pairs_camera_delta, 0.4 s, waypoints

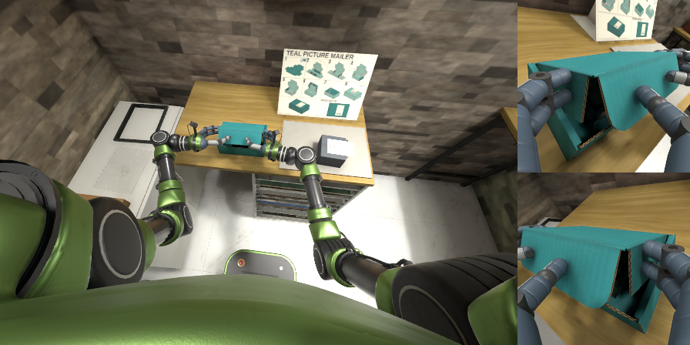R -7 -152 849, -53 -55 64, 85 -30 44, 75, tips 0 -46 145, 12 46 147, -12 46 147. L -160 -167 858, 76 -38 53, 65 50 -57, 65, tips 0 42 146, 12 -40 147, -12 -41 147. Base. Camera 815, 0 -46 -89

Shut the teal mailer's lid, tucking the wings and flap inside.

R: position x=+11 y=-4 z=-28 rotation rx=+6.3 ry=+11.6 rz=-9.8 grip=+1 thumb thumb_x=+0 thumb_y=-1 thumb_z=+0 index index_x=+0 index_y=+0 index_z=+0 middle middle_x=+0 middle_y=-1 middle_z=+0 | L: position x=+1 y=+0 z=+1 rotation rx=-0.2 ry=+0.1 rz=+0.1 grip=-3 thumb thumb_x=+0 thumb_y=+0 thumb_z=+0 index index_x=+0 index_y=+1 index_z=+0 middle middle_x=+0 middle_y=+3 middle_z=+0 | base forward=+0 left=+0 turn_left=+0.0
